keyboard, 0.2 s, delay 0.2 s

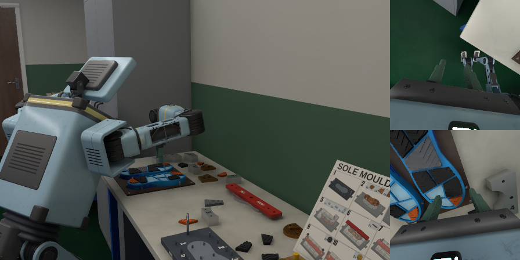R -179 520 1779, -1 100 0, -25 0 97, 66. L -578 459 1886, 1 100 0, 66 0 -75, 44. Base. Camera 584, 0 21 98, 100 1 0

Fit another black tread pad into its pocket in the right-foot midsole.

R> d38 w30 q5 l1
